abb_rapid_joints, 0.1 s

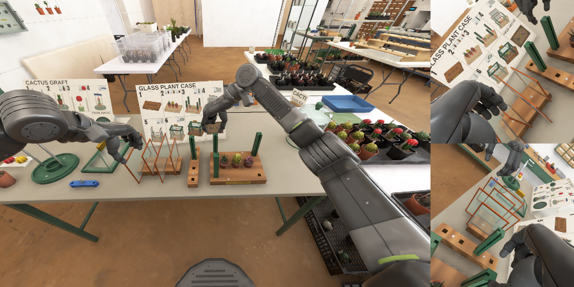R joints 81 14 -54 65 93 -86 -44, 552 2 186, 0 5 -100, -2 100 5, 24, tips 15 20 124, 15 74 125, 7 44 71, -10 41 63, -21 39 57. L joints 92 75 -72 127 79 -73 35, 419 263 202, 0 0 -100, -94 33 0, 48, tips 15 -15 124, 21 -78 126, 4 -78 126, -12 -78 122, -28 -81 109. Torso joints 264. Base. Head -1 40. Camera 110 0 537, 72 -1 -69, -1 -100 0
T_ROB_R: MoveAbsJ [81.5,13.8,-53.9,64.8,92.5,-85.6,-44.4], vmax, fine, tool0;
T_ROB_R: g_MoveTo 23.5;
T_ROB_R: Set_thumb [14.9,20.4,124.3];
T_ROB_R: Set_index [15.1,74.4,125.4];
T_ROB_R: Set_middle [6.6,43.5,71.0];
T_ROB_R: Set_ring [-9.9,40.7,62.7];
T_ROB_R: Set_little [-21.3,39.4,56.6];
T_ROB_L: MoveAbsJ [91.8,74.7,-71.7,127.2,78.9,-72.6,34.8], vmax, fine, tool0;
T_ROB_L: g_MoveTo 47.8;
T_ROB_L: Set_thumb [15.0,-15.2,124.4];
T_ROB_L: Set_index [21.2,-77.5,125.8];
T_ROB_L: Set_middle [3.6,-78.4,125.6];
T_ROB_L: Set_ring [-12.4,-78.2,121.9];
T_ROB_L: Set_little [-27.8,-80.6,109.5];
Set_torso [263.8];
Set_base [0.0,0.0,0.0];
Set_head [-0.7,40.1];

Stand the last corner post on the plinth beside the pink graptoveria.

T_ROB_R: MoveAbsJ [84.1,8.6,-54.8,62.3,91.0,-85.6,-41.2], vmax, fine, tool0;
T_ROB_R: g_MoveTo 22.9;
T_ROB_R: Set_thumb [15.0,20.3,124.3];
T_ROB_R: Set_index [15.0,72.9,125.7];
T_ROB_R: Set_middle [6.6,43.2,74.1];
T_ROB_R: Set_ring [-9.9,40.7,64.7];
T_ROB_R: Set_little [-21.3,39.4,58.6];
T_ROB_L: MoveAbsJ [91.8,74.8,-71.7,127.1,78.9,-72.5,34.7], vmax, fine, tool0;
T_ROB_L: Set_thumb [15.1,-14.8,124.5];
T_ROB_L: Set_index [21.3,-77.4,125.8];
T_ROB_L: Set_ring [-12.4,-78.3,121.9];
T_ROB_L: Set_little [-27.8,-80.8,109.5];
